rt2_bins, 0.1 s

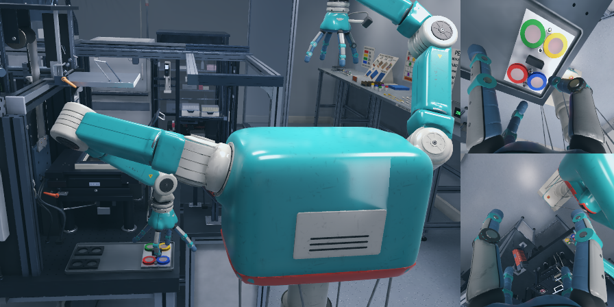R 330 -131 617, 0 0 -100, 0 100 0, 126, tips 0 -73 123, 72 0 123, 0 72 123, -72 0 123. L 284 349 60, -1 0 -100, 92 -40 0, 50, tips 0 32 124, 92 0 112, 0 -32 124, -96 0 109. Base. Camera -838 365 740, 93 -17 -32, -17 -99 4

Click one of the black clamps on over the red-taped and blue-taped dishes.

0 128 128 128 128 128 128 0 128 128 128 128 128 128 128 128 128 128 128 128 128 128 128 128 128 128 45 128 139 127 122 128 132 128 117 127 134 128 132 128 128 128
